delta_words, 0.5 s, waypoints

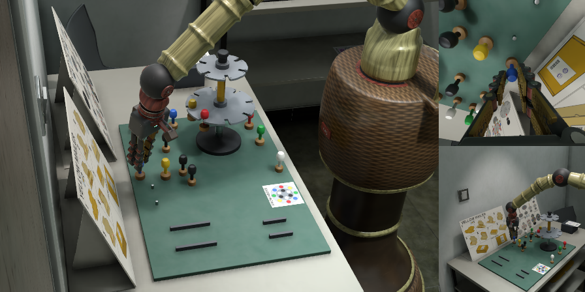R -162 1068 1371, -19 97 18, -67 1 -74, 22. Base. Camera 1146, 3 60 80, 100 -4 0

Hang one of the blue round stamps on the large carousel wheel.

R right 21 up 62 near 8 close 4 B500500500
